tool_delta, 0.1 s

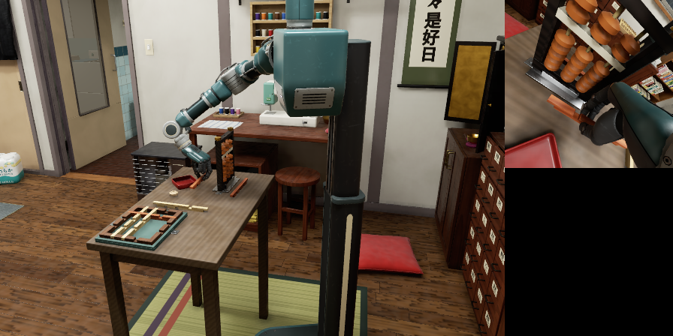R -214 619 1560, 1 100 0, 96 -1 -28, 8, tips 15 34 124, 24 57 125, 7 58 125, -10 41 61, -21 40 55. Base. Camera 1440, -1 35 94, 100 2 0

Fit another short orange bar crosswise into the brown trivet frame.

R500500499500500500492t501508498i499496499m500496498r500501496l500501497 B500500500
